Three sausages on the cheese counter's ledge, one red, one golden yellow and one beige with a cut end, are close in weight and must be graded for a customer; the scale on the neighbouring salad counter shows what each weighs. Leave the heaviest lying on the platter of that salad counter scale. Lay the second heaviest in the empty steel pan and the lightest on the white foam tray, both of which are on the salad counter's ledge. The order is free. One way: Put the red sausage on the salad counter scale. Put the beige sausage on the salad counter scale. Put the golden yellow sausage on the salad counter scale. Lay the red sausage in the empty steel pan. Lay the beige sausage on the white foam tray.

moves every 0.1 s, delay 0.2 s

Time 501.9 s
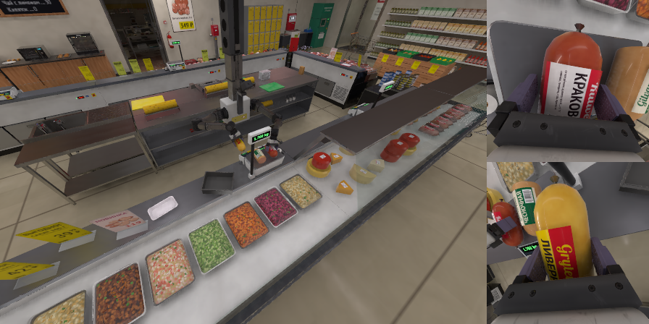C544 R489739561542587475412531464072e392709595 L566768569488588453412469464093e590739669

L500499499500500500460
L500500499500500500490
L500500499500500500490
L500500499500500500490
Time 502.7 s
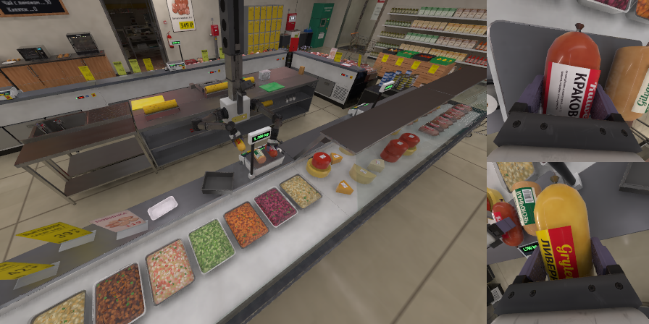C544 R489739561542587475412531464072e392709595 L566768569488587453412469464074e591739669

hold
hold
hold
hold
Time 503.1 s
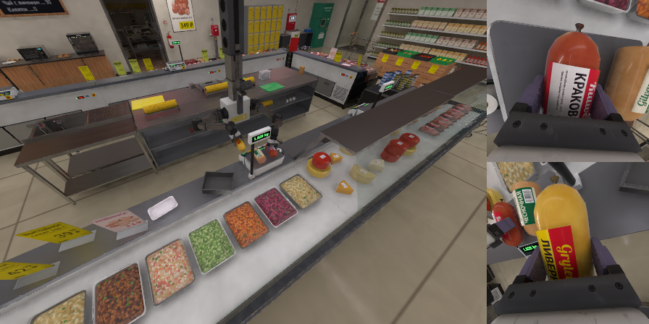C544 R489739561542587475412531464072e392709595 L566768569488588453412469464073e590739669

L500495499
L500490500
L499480502
R504497500 L498469504
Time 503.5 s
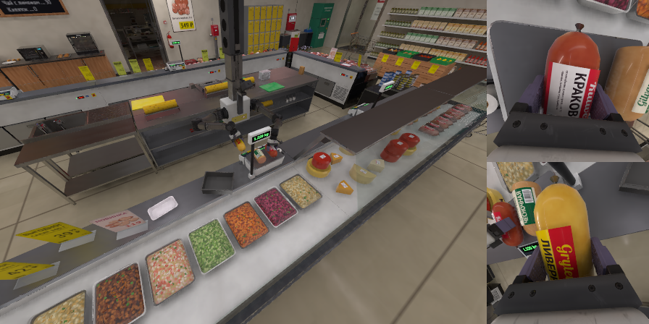C544 R489739561541587475412531464072e392709595 L566768569489588453412470464073e590739669

R521497504 L497461508
R540498509 L498460512
R551499513 L504464519
R553499513 L510472524
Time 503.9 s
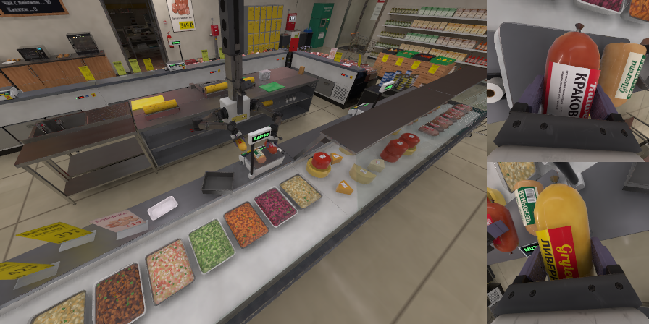C544 R494739562541588475412531464072e394708594 L564757572489588453412470464073e592734670

R552499513e548489492 L514480529
R552499513e549488495 L516485531
R552499512e550490497 L519487532
R552498512e550493499 L520488532
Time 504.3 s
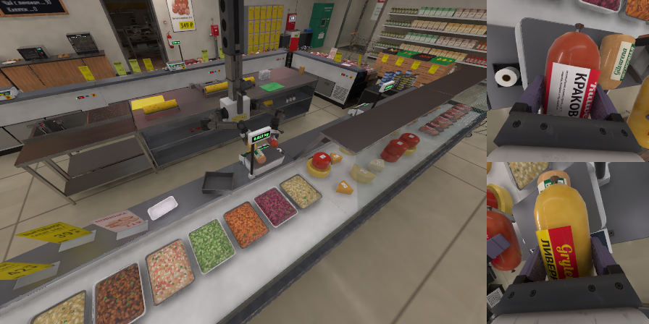C544 R516740568541588475412531464072e413704589 L568747583489588453412470464073e599730677

R552498513500501500500e551494502 L519488533
R551498513e551496504 L519488533
R551499512e550497507 L519488532
R550501511 L520488532
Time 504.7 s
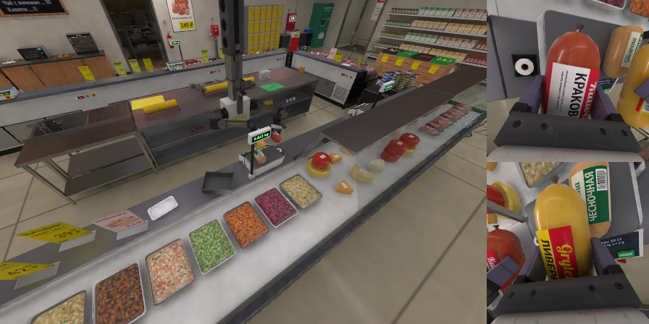C544 R537741573541588475412531465072e434701589 L575744596489588453412470464073e608729688

R546506506 L519489532
R540511500 L519488532
R529518492 L519489532
R519522487 L519488532
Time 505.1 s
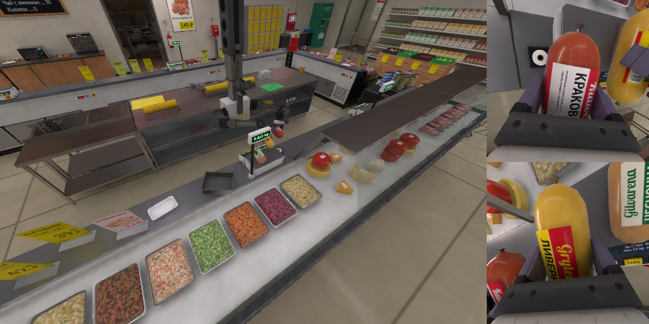C544 R557744577541588475412531465072e454702592 L583740610489588453412470464073e615729701

R511524483 L519488532
R509522484 L518489530
R505513488 L512492519
R502503495 L505495507
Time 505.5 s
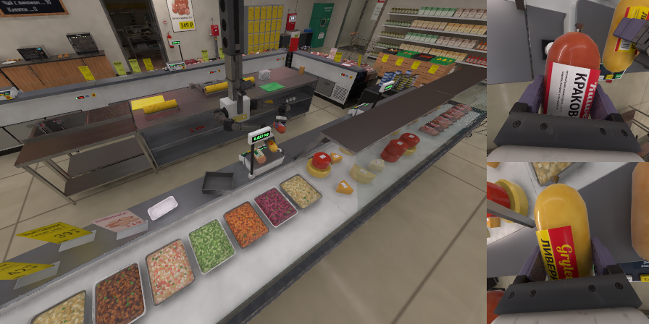C544 R565754572541588475412531465072e464709593 L590736623489588453412470464073e620729714

hold
hold
hold
hold
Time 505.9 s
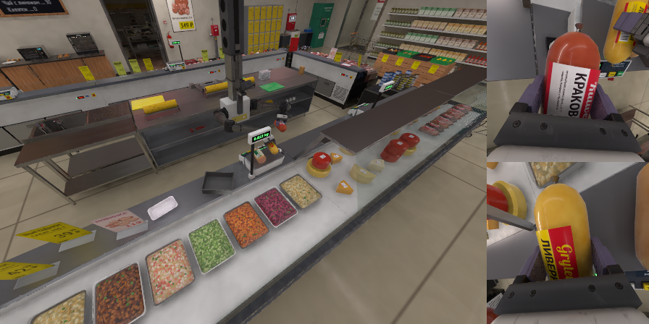C544 R566757570541588475412531465072e466712593 L592735627489588453412470464073e621728719

hold
L502497499
hold
hold
hold
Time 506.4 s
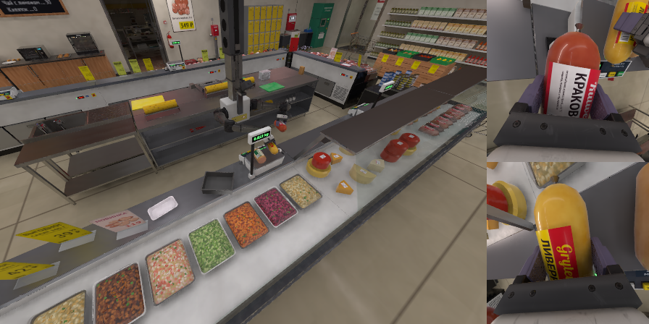C544 R565757570541588475412531465072e466712593 L592735627489588453412470464073e621728719

R500512499
R500527499
R500529500
R501519500499500500523
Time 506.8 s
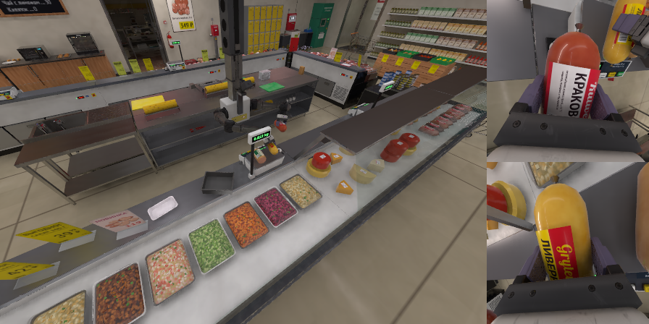C544 R565760570541588475412531465072e466712593 L593735627489588453412470464073e621728719

R502508499
R501502499500500500500
R500498499
hold
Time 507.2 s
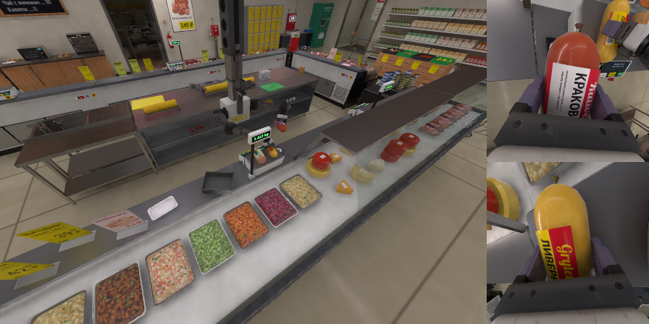C544 R566768570541587474412531465076e467717592 L593735627489588453412470464073e621728719

hold
hold
hold
hold
hold
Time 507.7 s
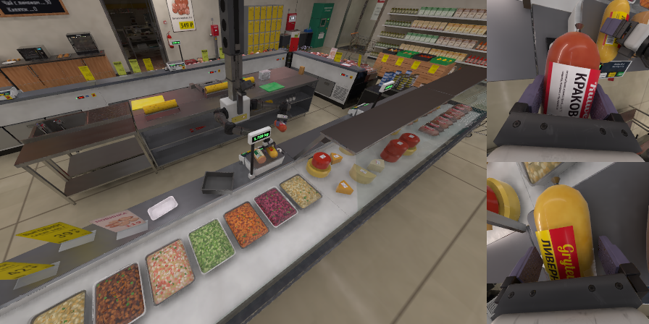C544 R566768570541588474412531465094e466717592 L593735627489588453412470464073e621728719

R495487504
R488473507
R481460509e478471498
R476459507
R469463500
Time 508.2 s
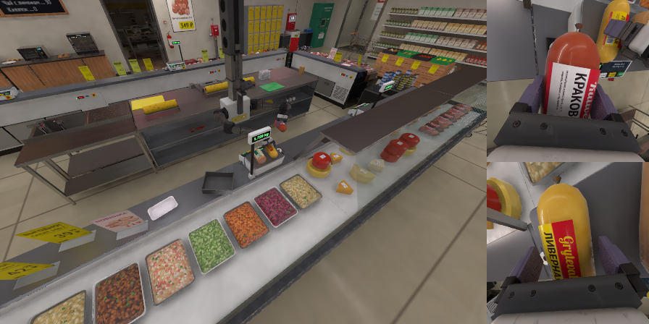C544 R563763572541588474412531465094e464714592 L593735627489588453412470464073e621728719

R461472490
R456479481
R455485477
R456488475
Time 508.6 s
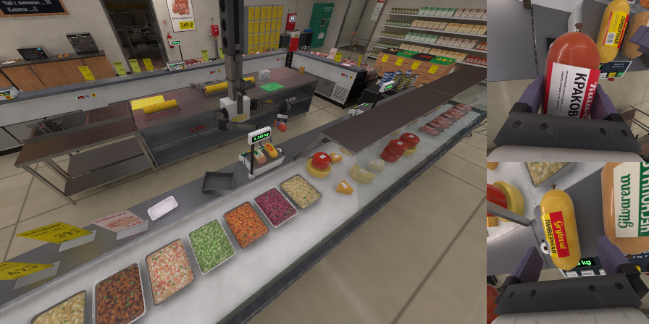C544 R551748572541587474412531465094e450705590 L593735627489588453412470464073e621728719

R457489475
R463494477
R472501479e475503499
R488510484
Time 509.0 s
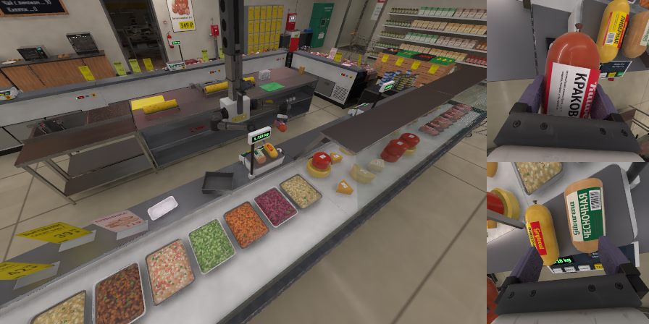C544 R532743563541588474412531465094e433704588 L593735627489588453412470464073e621728719

R501514490
R505511496
R503504499
hold
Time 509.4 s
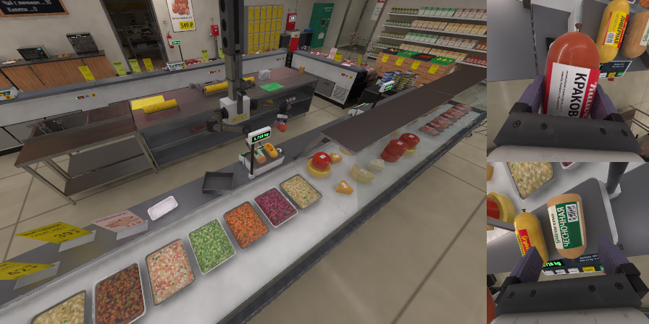C544 R525746556541588474412531465094e427707587 L593735627489588453412470464073e621728719

hold
R513499507
R524499513
R531498517
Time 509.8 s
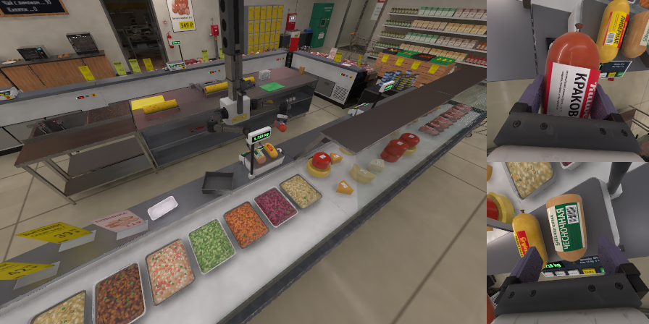C544 R526747556541588474412531465094e428707587 L593735627489588453412470464073e621728719

R530498517
R530498517
R530499517
R530498517e527494506
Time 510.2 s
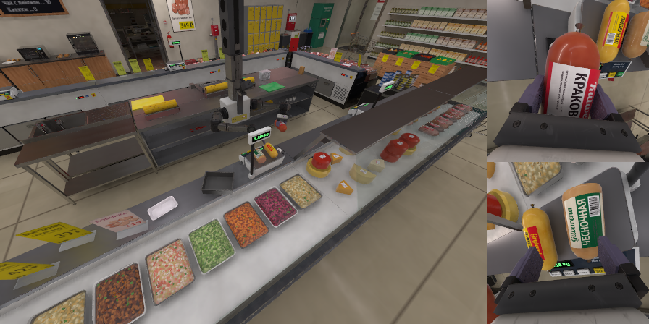C544 R537746562541588474412531465094e437706588 L593735627489588453412470464073e621728719

R529498517
R529499516
R527502514
R521506508
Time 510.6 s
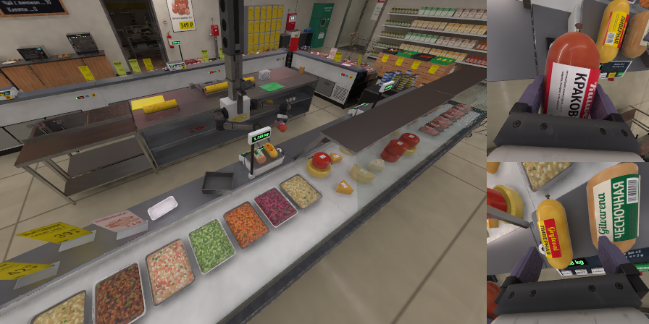C544 R549746569541588474412531465094e449704590 L593735627489588453412470464073e621728719

R514510502
R507508498
hold
hold
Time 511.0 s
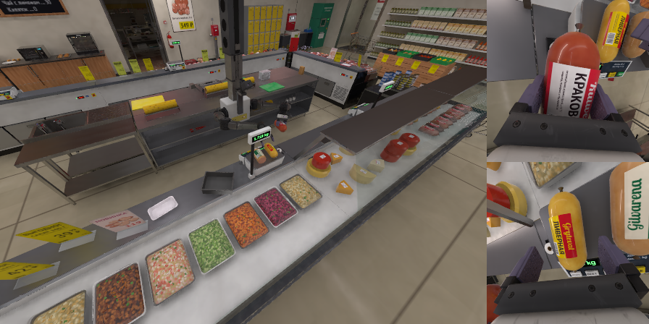C544 R557748573541588474412531465094e457705592 L593735627489588453412470464073e621728719

hold
R483494491500501500500
R466488482
R456487476500501500500
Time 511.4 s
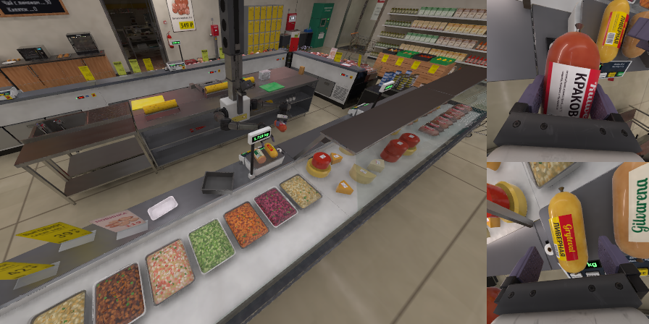C544 R558749572541588474412531465094e458706592 L593735627489588453412470464073e621728719

R459492478500501500500
R462498480e464500495
R465501482e466500497
R466504482
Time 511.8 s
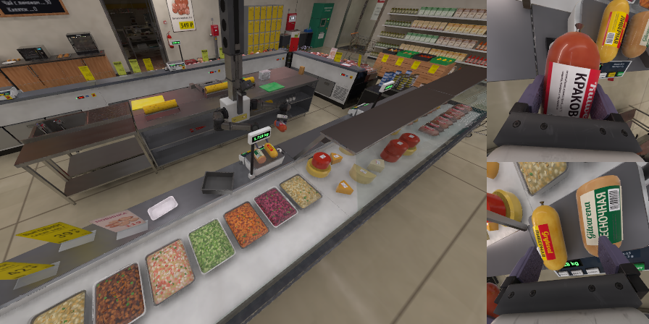C544 R541745564540588473411531466094e443705589 L593735627489588453412470464073e621728719

R469506483
R480505489
hold
hold
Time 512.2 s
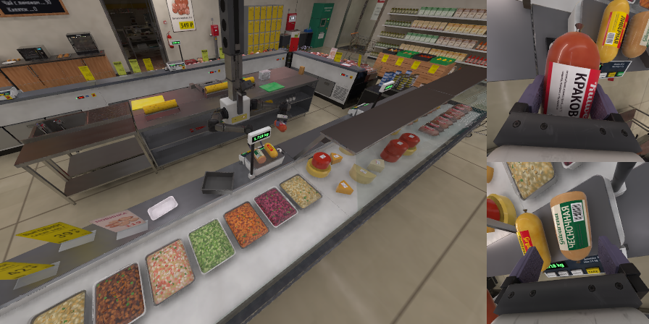C544 R527747557540588473411531467094e430706587 L593735627489588453412470464073e621728719

hold
R506513496
R511526492500499500500
R514533491
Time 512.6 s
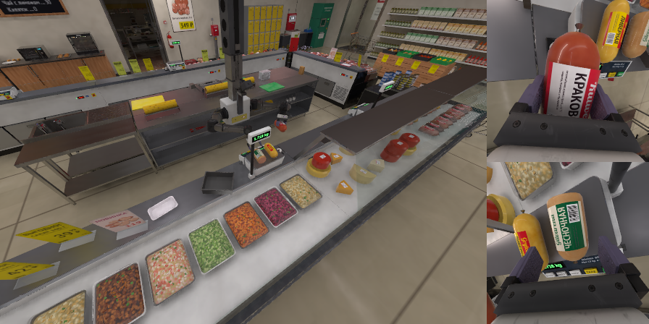C544 R527747556540588473411531466094e428707587 L593735627489588453412470464073e621728719

R514529491
R512527491
R512525492
R510520494
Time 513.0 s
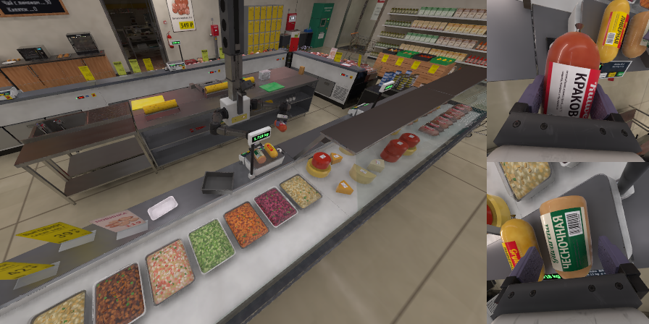C544 R532759553540588474411531466094e434713586 L593735627489588453412470464073e621728719

R507515495
R504508497
hold
hold
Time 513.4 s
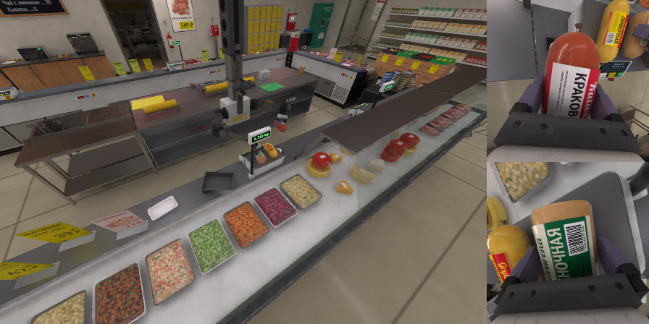C544 R535767550540588474411531466094e439718585 L593735627489588453412470464073e621728719

R500499500500500500460
R500499500500500500460
R500499500500500500460
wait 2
R501500499500500499460
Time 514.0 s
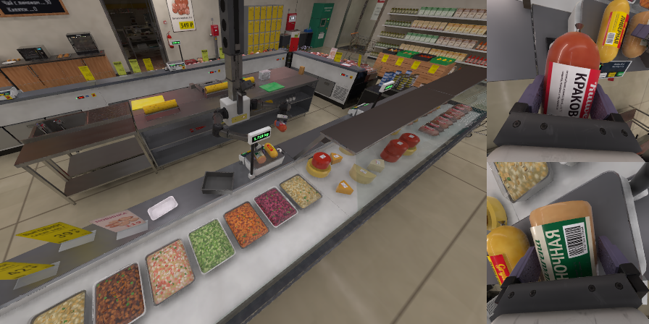C544 R535768550540588474411531466089e439718585 L593735627489588453412470464073e621728719

R501500499500500500490
R501500499500500500490
R501500500500500500490
R501500500500500500490
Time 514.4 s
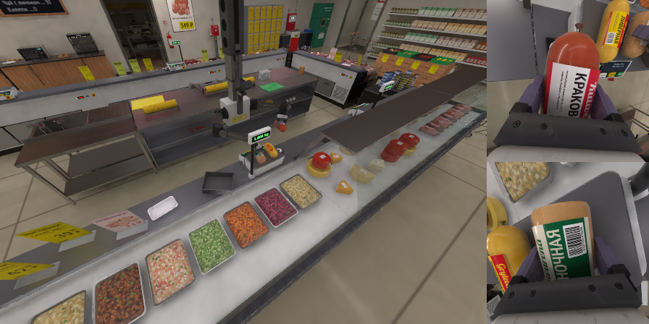C544 R535768550541588474411531465079e439718585 L593735627489588453412470464073e621728719

R501500500500500500490
R501500500500500500490
hold
hold
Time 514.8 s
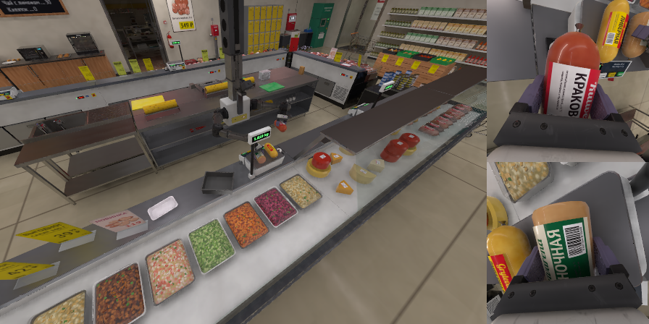C544 R535768550541587474412531465077e439718585 L593735627489588453412470464073e621728719

hold
hold
hold
R501492500 L498498499500495501500
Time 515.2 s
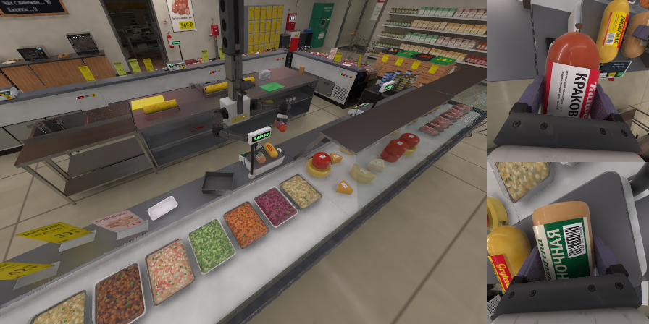C544 R535768550541587474412531465077e439718585 L593735627489588453412470464073e621728719

R500482501 L496499497500491501500
R496464505e493479503 L495499495500489500500
R489451508499502500500 L495499494499489500500
R477451506499508500500 L495499494499489500500
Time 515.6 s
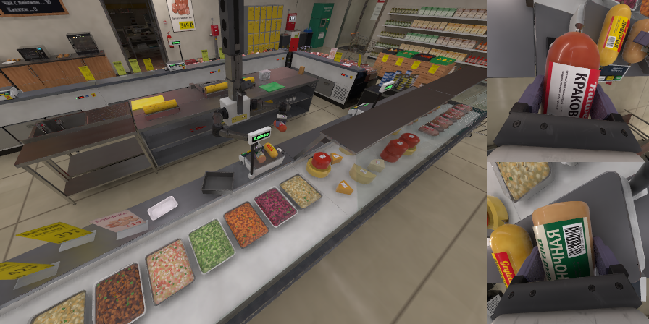C544 R535764551541588474411531466077e439717585 L592736626492588453415469457073e621728718

R468466502500514500500 L495500496500489500500
R463480496500518499500 L495499496500489500500
R463489494500519500500 L495499495500489500500
R462492493500519500500 L496498495500489500500
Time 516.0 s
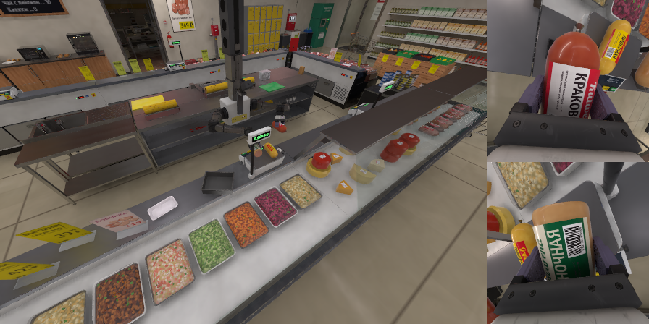C544 R525749553537588469407531478077e430707587 L589736624500588452423469444073e620727716

R463493493500519500500 L496498495500489500500
R463493493500519500500e475494505 L495499495500489500500
R463493493500519500500e476493506 L495500495500489500500
R463493493500519499500e476495506 L495499496500489500500
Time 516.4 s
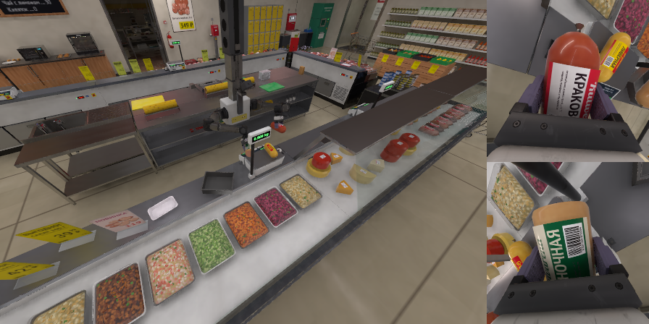C544 R510747551527588460405531503077e419705588 L587737622508588452433469432073e619726712

R462494493500519500500e477497506 L495499496500489500500
R463493494500519500500e478498506 L495499495499489500500
R463493493499519500500e479498506 L495499495499489500500
R463493494500519500500e479500506 L495499495500489500500
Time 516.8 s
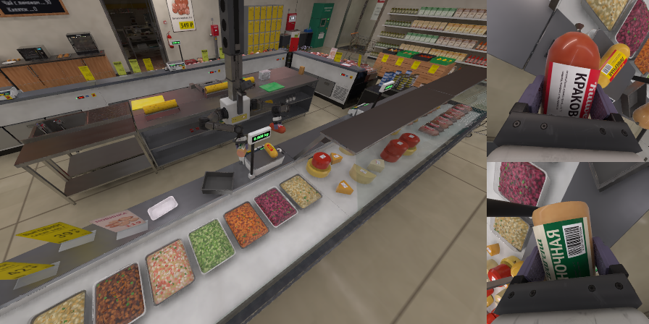C544 R494745549515588454409531529077e409703591 L585738621516588454445469422073e617725708

R463493494500519500500e480501506 L495499496500489500500
R463493494500519500500e481500507 L495499496500489500500
R463494494500518500500e482500507 L495498496500490500500
R463494494500518500500e482501507 L497498497500494500500
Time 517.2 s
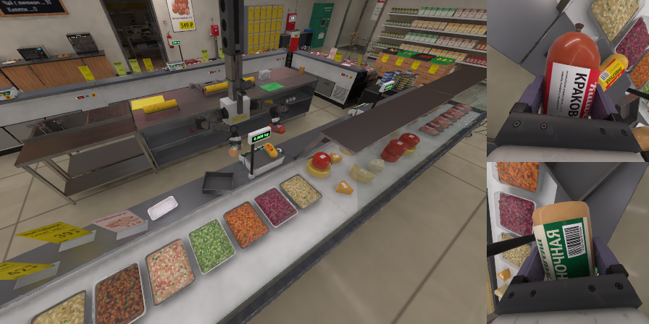C544 R479743546502588452421531552077e401703593 L583739619523587457458469415073e616725703

R466493495500518500500e484501506
R479495497500512500500e490500504
Re496500502
R501498499 L500498499500499500500
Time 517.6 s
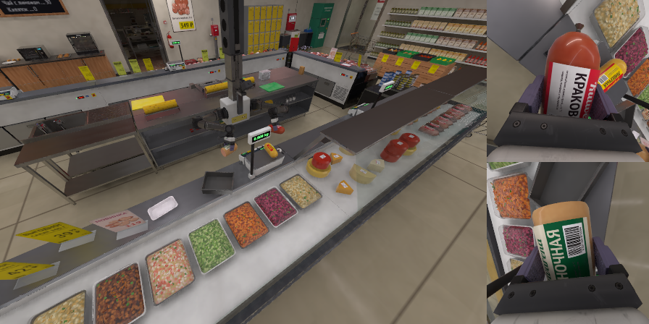C544 R464741544490588453436531571077e393704596 L582739618526588459465469412073e614724700

L500497499
hold
hold
hold
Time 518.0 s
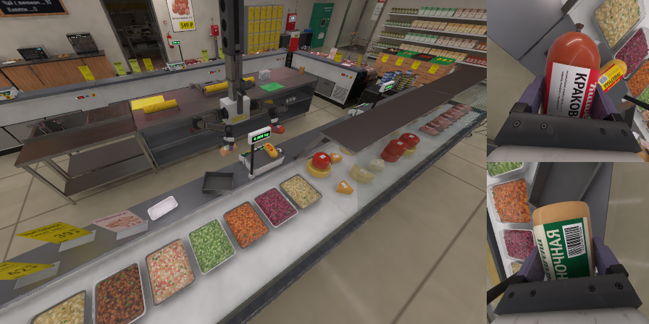C544 R463742544489588453437530572077e393704596 L582739618526588460465470411073e614724700

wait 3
B500499500
R500497499499500500500 B500494500
L499497499 B500486500
B500478500
B500470500
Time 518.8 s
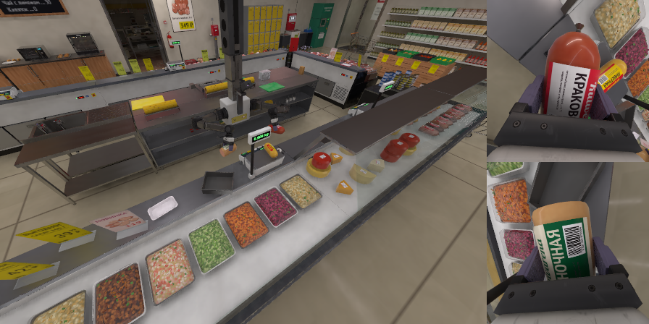C544 R462742544489588453437531572077e392704596 L581739618527588460465470411073e613724700

B500463499
B499457499
B499451500
B500445500
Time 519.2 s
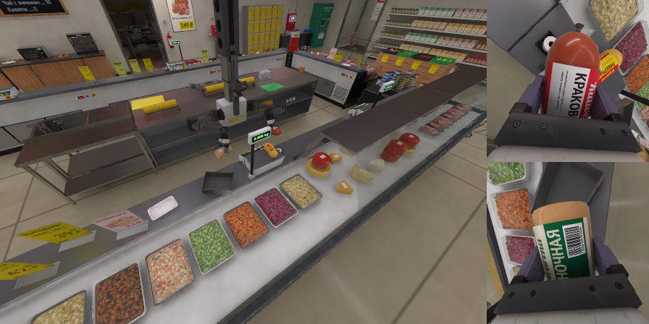C544 R451742537489588453437531572077e382704590 L570739610526588460465470411073e604724693

B500439500
B499435499
B499432499
R500497500 B499429499
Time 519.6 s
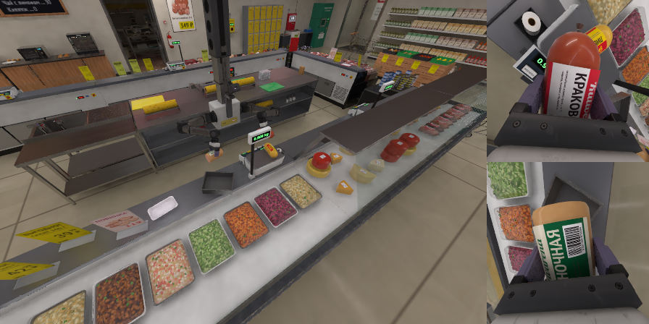C544 R431742524489587453437531572077e363704578 L550739598526588460465470411073e585724682

B499426500
B499424500
B499424500
B499424499
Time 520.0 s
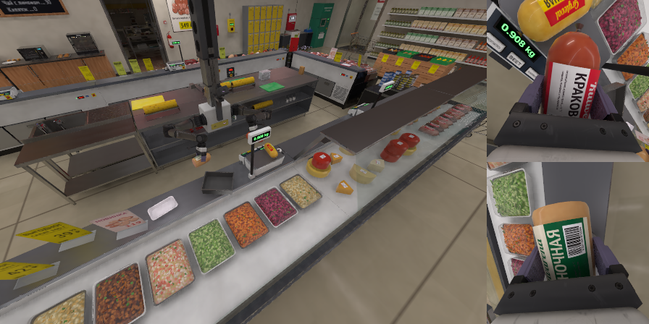C544 R405742509489587453437531572077e338704564 L524739583526588460465470411073e560724666

B500425499
B500426499
B499429500
B499432500
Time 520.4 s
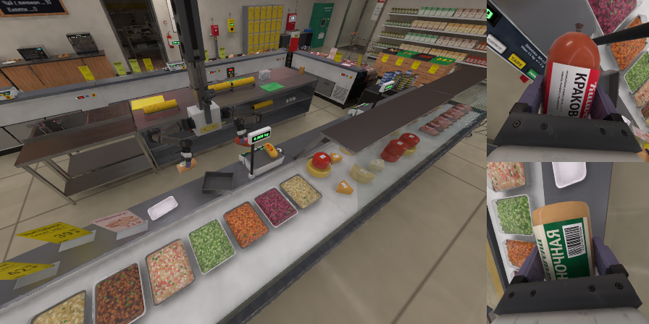C544 R378742493489587453438531572077e311704547 L497739566526588460465470411073e533724650

B500436500
B500441499
B499446499
B499451499
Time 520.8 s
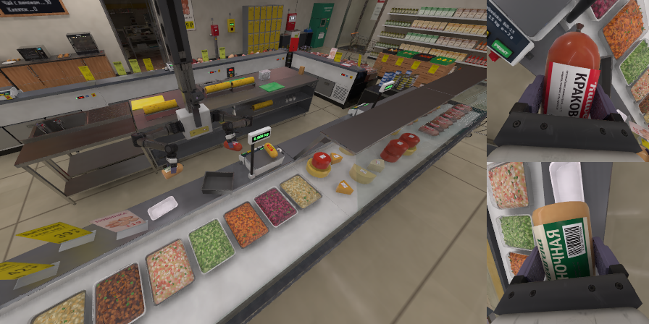C544 R355742478489587453438531572077e287704532 L473739551526588460465470411073e509724635

B500457500
B500464500
B500472500
B500479500
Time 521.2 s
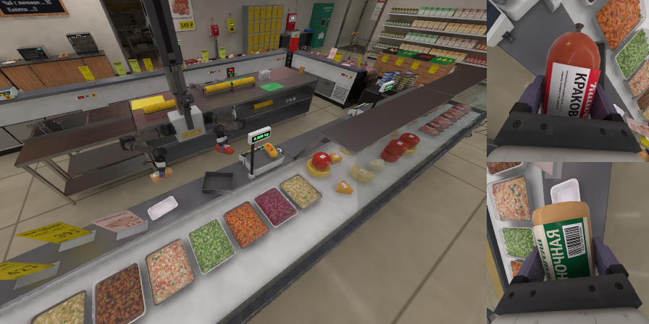C544 R337741468489587453438531572077e269704522 L456739541526588459465470412073e491724624

B500486500
hold
hold
hold
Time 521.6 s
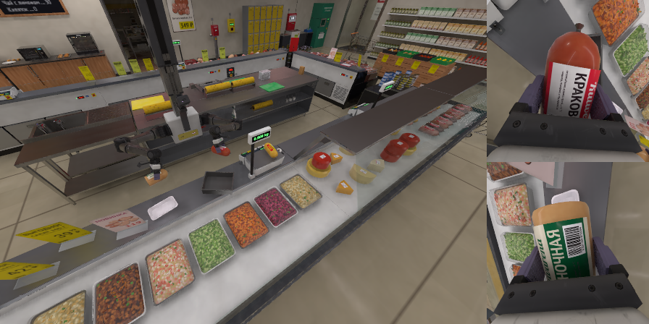C544 R331741464489587453438531572077e261704517 L450739537526588459465470412073e483724619

hold
hold
hold
hold
